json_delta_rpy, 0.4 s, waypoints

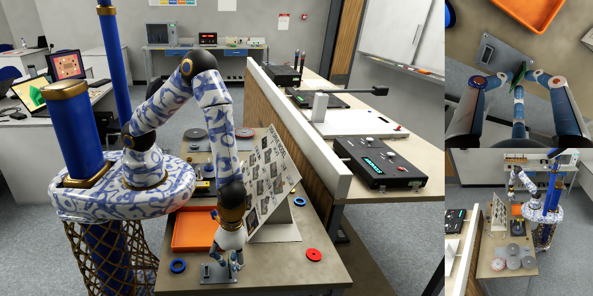R 397 -217 849, 0 -1 -100, 98 20 0, 24, tips 0 -20 146, 17 10 146, -17 10 146. Base. Camera 450 -742 1512, -13 87 -47, 99 15 0

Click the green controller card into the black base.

{"arm": {"position": {"x": 0.0, "y": 0.0, "z": 0.2}, "grip": 0.09, "thumb": {"thumb_x": 0.0, "thumb_y": 6.5, "thumb_z": 0.5}, "index": {"index_x": -6.3, "index_y": -3.8, "index_z": 0.5}, "middle": {"middle_x": 4.7, "middle_y": -2.4, "middle_z": 0.4}}}
